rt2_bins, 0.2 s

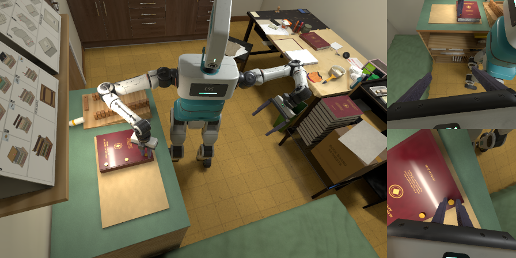R 382 -341 66, 0 0 -100, 35 94 0, 27. L 307 293 259, 14 -58 -80, -93 -35 10, 128. Base. Camera 986 -248 1151, -58 14 -80, 8 99 12

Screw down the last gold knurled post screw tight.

0 128 128 127 128 128 213 200 128 128 128 128 128 128 0 128 128 128
